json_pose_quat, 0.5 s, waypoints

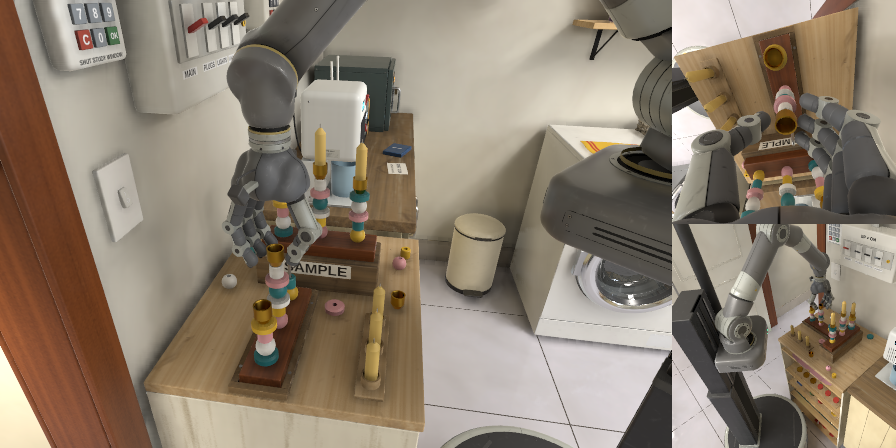R 451 412 193, 0 0 -100, 91 42 0, 37, tips 0 -31 175, 30 29 178, 0 29 178, -30 28 178. Base. Camera -44 728 564, 65 -59 -48, -66 -75 2
{"arm": {"position": [0.451, 0.412, 0.193], "rotation": [0.001, 0.541, 0.841, 0.000], "gripper": 0.037, "thumb": [0.000, -0.031, 0.175], "index": [0.030, 0.029, 0.178], "middle": [0.000, 0.029, 0.178], "ring": [-0.030, 0.028, 0.178]}, "base": [0.000, 0.000, 0.000]}

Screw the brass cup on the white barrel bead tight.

{"arm": {"position": [0.453, 0.411, 0.193], "rotation": [0.001, 0.040, 0.999, -0.002], "index": [0.030, 0.028, 0.178], "middle": [0.000, 0.030, 0.178]}}
